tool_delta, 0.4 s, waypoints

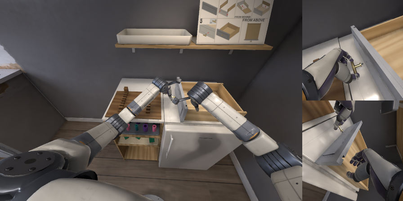R 267 442 423, 42 91 -2, 5 0 100, 29, tips 15 25 125, 21 69 126, 4 69 125, -13 69 122, -27 71 109. L 147 500 583, 39 92 -3, -6 0 -100, 28, tips 16 -18 124, 15 -77 125, 6 -45 63, -10 -42 56, -22 -42 51. Base. Head 22 43. Camera 574, 0 68 73, 100 0 0

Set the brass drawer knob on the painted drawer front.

R500500500500500500499t500500500r501500500l500500500 L505500501501500498485t500483497i502517497m500500500r500500500l501501500 B500500500
